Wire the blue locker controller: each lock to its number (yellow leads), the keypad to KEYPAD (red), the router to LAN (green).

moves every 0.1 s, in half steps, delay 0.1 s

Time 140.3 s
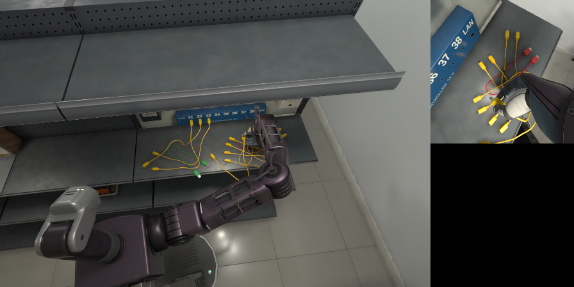C561 R533707377431570520572569506009t513530604i518552605m503551605r489547602l477548592e542642301

R471498497 B498486500
R469498496 B498486500
R466498495 B497485500
R464500496 B497485500
R463498494 B497484500
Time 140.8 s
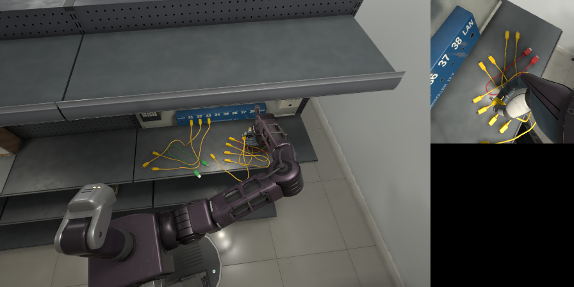C561 R533707377431570521572569506009t513530604i518552605m503551605r489547602l477548592e549639301

R463500494 B497484499
R464500496e494488505 B497483499
R461500495e492486506 B497483500
R461498495 B497483500
R461498495 B497483500
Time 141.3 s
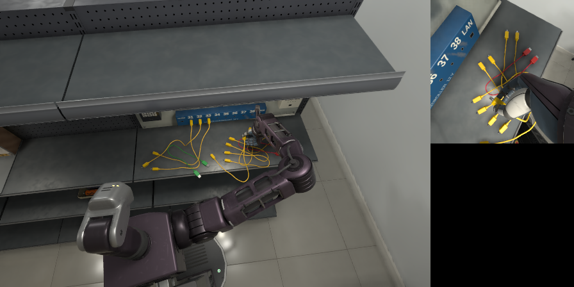C561 R534707377431570521572569506009t513530604i518552605m503551605r489547602l477548592e557636303

R461498495 B497482500
R461498495 B497482500
R461500495t500517494m501491496r500498499 B497483500
R461500495 B497483500
R461500495 B497483500
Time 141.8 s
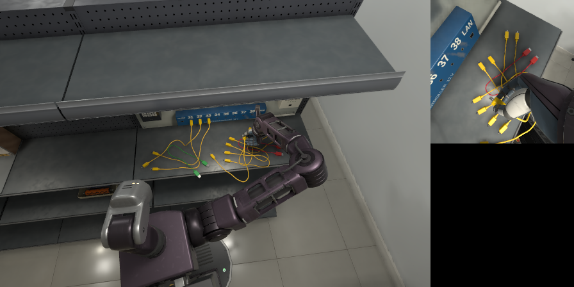C561 R534707377431570521572569506009t513530604i518552605m503550605r489546602l477548592e563634306

R461498495t501518493m500492496r501497499 B497482500
R461498495 B497483500
R464498496 B497483500
R461498495t502521491i499491497m500494498r500499500l500499500 B497483500
R463498494 B498484500
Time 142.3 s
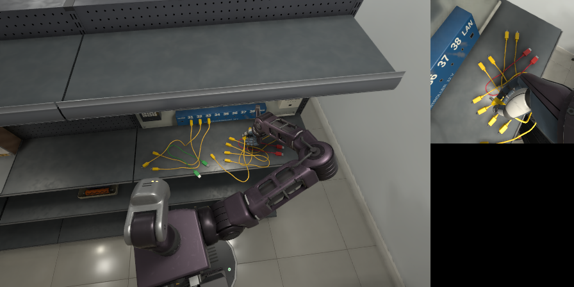C561 R534707377431570521572569506009t513529604i518552605m503550605r490545602l477548592e570630310

R466500495 B498485500
R466500495 B497485500
R467498497 B497485500
R468500494 B497486499
R470498495 B498487499
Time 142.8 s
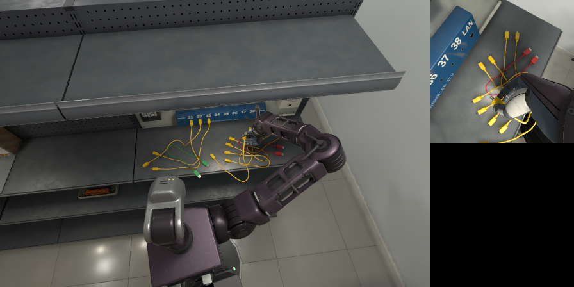C561 R534707377431570521572569506008t514531604i517553605m503551606r490545602l477547592e574628314

R470500495 B498487500
R471498497 B498488500
R474500498e484488513 B498489500
R478498496 B498490500
R478498496 B498490500
